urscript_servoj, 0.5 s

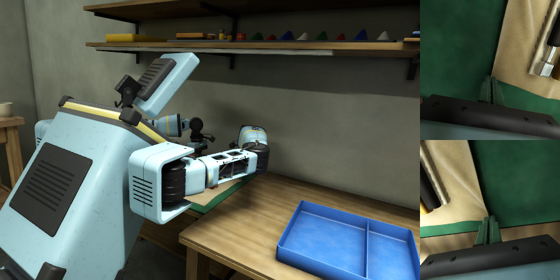R joints 126 24 -87 60 94 -99 -53, 639 -202 20, -14 0 -99, 99 0 -14, 2. L joints 124 11 -82 62 90 -90 -39, 635 44 21, -1 -14 -99, -100 0 1, 2. Torso joints 271. Base. Camera -428 -712 513, 81 53 -27, 56 -83 5
servoj([2.1997, 0.4162, -1.5268, 1.0506, 1.6391, -1.7330, -0.9235]) # right
rq_move(249) # right
servoj([2.1558, 0.1980, -1.4389, 1.0807, 1.5787, -1.5669, -0.6893]) # left
rq_move(251) # left
set_torso([0.271])
set_base([0.000, 0.000, 0.0000])

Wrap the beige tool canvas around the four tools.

servoj([2.2017, 0.4030, -1.5257, 1.0219, 1.6352, -1.7357, -0.9396]) # right
rq_move(214) # right
servoj([2.1564, 0.2010, -1.4398, 1.0857, 1.5768, -1.5677, -0.6864]) # left
rq_move(255) # left
set_base([0.000, 0.000, 0.0005])
